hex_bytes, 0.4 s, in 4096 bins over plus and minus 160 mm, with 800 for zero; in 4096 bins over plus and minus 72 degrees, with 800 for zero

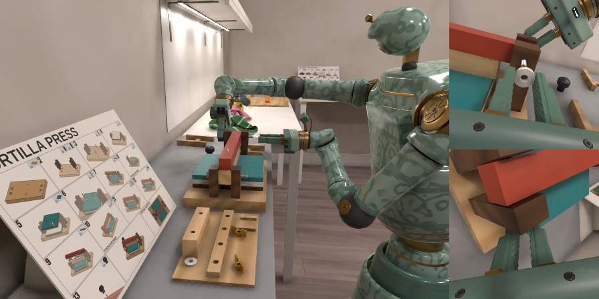R -16 276 1077, -8 76 -64, -10 -64 -76, 14. L 126 278 1059, -99 -2 14, 14 -3 99, 23. Base. Camera 397, 0 29 96, 100 1 0

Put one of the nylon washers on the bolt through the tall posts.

800800800800800800FFF8087F79088028137FFFFD800800800
